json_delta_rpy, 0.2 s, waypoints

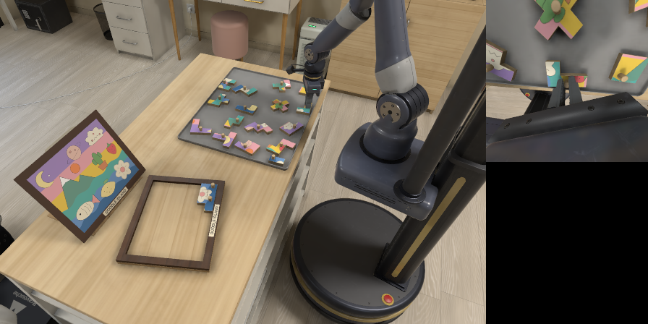R 389 -106 833, 0 0 -100, 56 -83 0, 10. Base. Camera 3 943 1645, 38 -58 -72, -84 -55 0

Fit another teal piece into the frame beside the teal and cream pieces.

{"arm": {"position": {"x": 0.9, "y": 1.5, "z": 19.6}, "rotation": {"roll": 0.0, "pitch": 0.0, "yaw": 0.5}, "grip": 0.00}, "base": {"forward": 0.2, "left": 0.0, "turn_left": 0.0}}
